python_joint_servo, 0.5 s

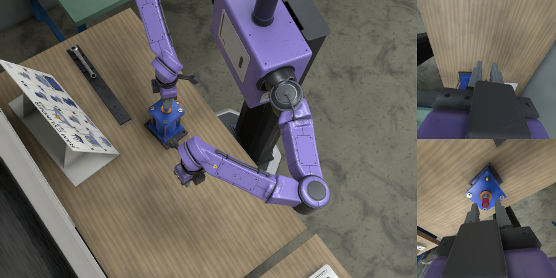R joints 122 13 66 113 -43 -77 120, 362 23 230, 0 0 -100, -19 -98 0, 38. L joints 70 80 119 125 -44 -124 -172, 402 320 261, 0 0 -100, 98 17 0, 22. Torso joints 826. Base. Camera 667 755 1688, -24 -34 -91, -91 40 9
right.servo_j([2.131, 0.235, 1.159, 1.972, -0.755, -1.353, 2.098])
right.gripper.move(0.038)
left.servo_j([1.227, 1.404, 2.083, 2.185, -0.763, -2.169, -3.010])
left.gripper.move(0.022)
torso.move(0.826)
base.move(0.000, 0.000, 0.000)

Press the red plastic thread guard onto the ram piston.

right.servo_j([2.292, 0.604, 1.141, 2.222, -0.642, -1.493, 2.032])
right.gripper.move(0.066)
